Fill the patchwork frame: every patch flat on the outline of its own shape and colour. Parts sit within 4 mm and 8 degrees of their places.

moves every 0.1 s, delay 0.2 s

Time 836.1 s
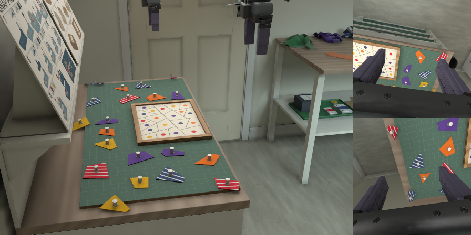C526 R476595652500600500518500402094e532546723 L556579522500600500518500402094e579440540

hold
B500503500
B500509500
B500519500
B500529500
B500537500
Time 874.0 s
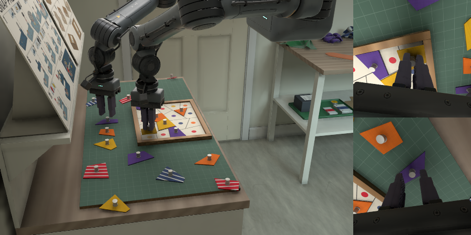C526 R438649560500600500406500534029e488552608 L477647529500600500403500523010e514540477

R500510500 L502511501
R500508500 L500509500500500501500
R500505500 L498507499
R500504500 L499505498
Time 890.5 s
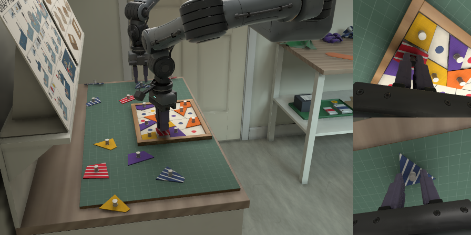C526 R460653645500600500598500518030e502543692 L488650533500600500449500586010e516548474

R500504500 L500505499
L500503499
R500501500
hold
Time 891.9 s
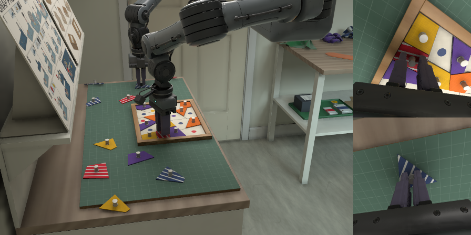C526 R460654645500600500598500517010e501544691 L488653533500600500449500586022e516549474

R500492500 L500495500
R500484500 L500490500
R500479499 L499487499
R500478496 L499487499
R501482487500499500500 L498489496500503500500
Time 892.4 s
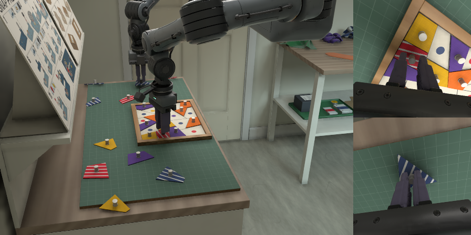C526 R461648645500600500598500518010e503542693 L488649533500600500449500586022e516547473

R502488475500498500500 L496493492500507500507
R504494459500497500500e482495477 L492497484500512500500
R506499446500496500500e475496465 L488499478500516500500
R506501437500495500500 L484500471500521500500
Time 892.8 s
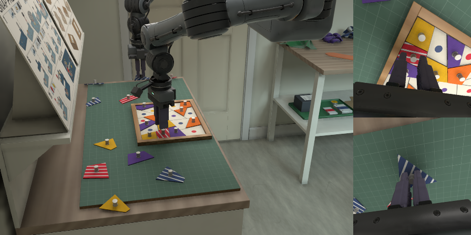C526 R462643634500600500598500520010e499539688 L486646529500600500459500591022e518544471

R506501434500494500500 L482501467499526500500
R507502433500494500500 L481502464500528500500e507490490
R507503433499494500500 L481503465500528500500e506490491
R507505434499494500500 L482505467500525500500e504493494
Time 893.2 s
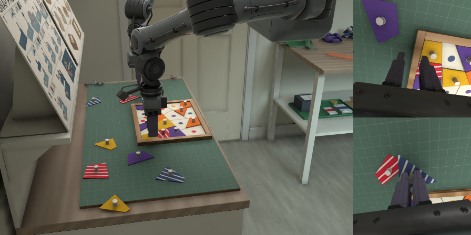C526 R465643606500600501596500528010e488540667 L479646515500600500494500600029e521541467

R506506438500495500500 L485506472500522500500e502498498
R505506448500497500500 L489506479500517500500e501499499
R505505460500498500500 L492505486500512501500e501501499
R503504477 L495504493500507501500e500502501
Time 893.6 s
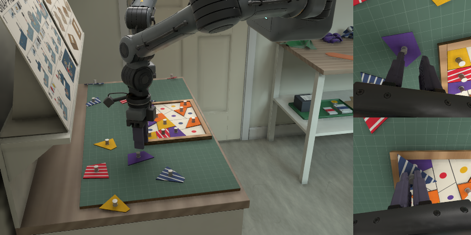C526 R468646579500600500594500535010e482544643 L472648502501600500527500596029e522539465

R501503489 L498503497
L500501500500501500500
hold
hold
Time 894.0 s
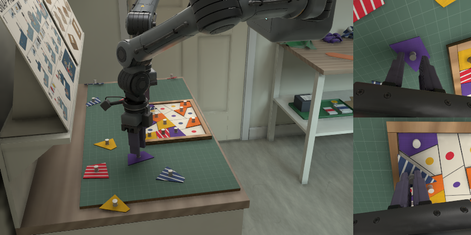C526 R469647572500600500593500536010e482545636 L471650500500600500534500594029e522539465

hold
R500500500500499500500
R500503500 L499503500
R500508501 L499507501
R501510502 L500509501
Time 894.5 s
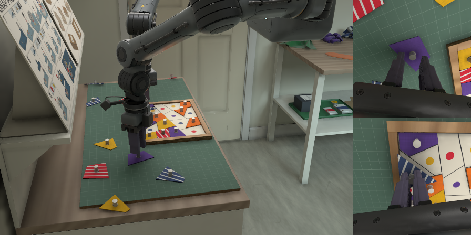C526 R469648572500600500593500537010e482545636 L471651500500600500534500594029e522540465

R501510501 L501509501
R500508500 L500507500
R499505500 L499504500
R499503500 L499502500
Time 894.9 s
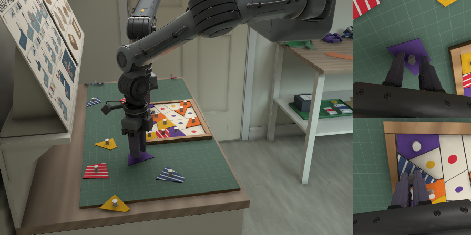C526 R469652572500600500593500537010e482548636 L471654500500600500534500594029e521542466

R500502500 L500502501
R500501500
hold
hold
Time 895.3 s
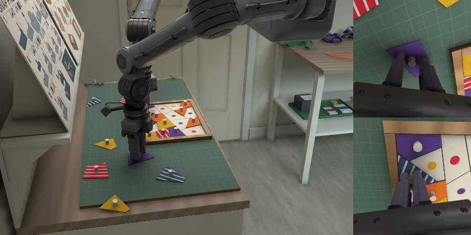C526 R469652572500600500593500537010e483549636 L471655501500600500534500594029e521543466

hold
R500500500500500500511 L500500500500500500471
hold
hold
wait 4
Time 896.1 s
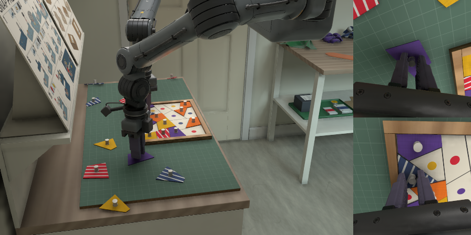C526 R469652572500600500593500537021e483549636 L471655501500600500534500594011e521543466

hold
L500498500
R500495500 L500491500
R500488500 L500484499
R499484501 L500479499500499500500
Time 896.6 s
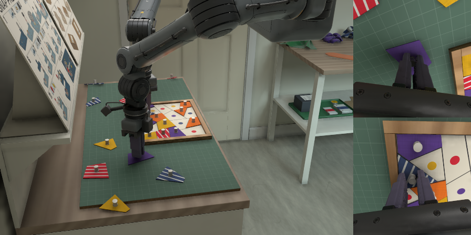C526 R469652572500600500593500537021e482548636 L471653501500600500534500594010e521542466

R498484503 L501478501
R493487509499501500500e500489511 L502482505500497500500
R487491518498502500508e500490520 L503488509500493500500
R478495532498503499500 L506494517500488500500
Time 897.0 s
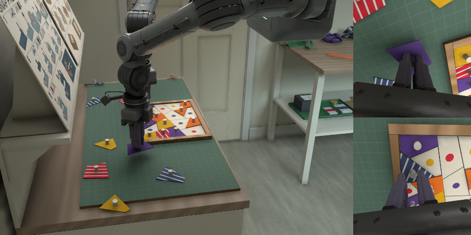C526 R468645574500600499593500537021e482544639 L471644501500600500532500595010e523537464

R470499543497505498500 L510498525500482500500
R464500550495507498500 L514500536500475500500
R463501554493509498500 L517501544500469499500e489508514
R462500555492510499500 L520501552500464499500e485508521
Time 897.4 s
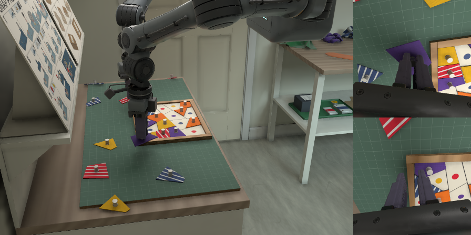C526 R455644591502600494596500529029e484543654 L475642512500600500505500600010e521538466

R461500555492511499500 L523501557500459500500
R461501555491512499500 L524501559500457500500
R462502555491512499500 L524501559500457500500e483515535
R461503555492511500500e505506512 L522502557500458500500e482504540
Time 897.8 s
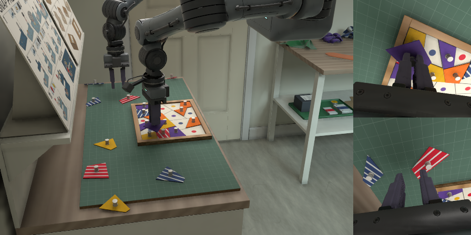C526 R437644615502598481599500513029e489545670 L485643537500600500448500585010e514544477

R461505554493510500500e501506500 L520503551500462499500e487503541
R462507551493508500500 L516504542501469500500e488501537
R466511547495507500500 L514507533500475500500
R472510540497506501500e491520472 L510506523500481500500e495505521
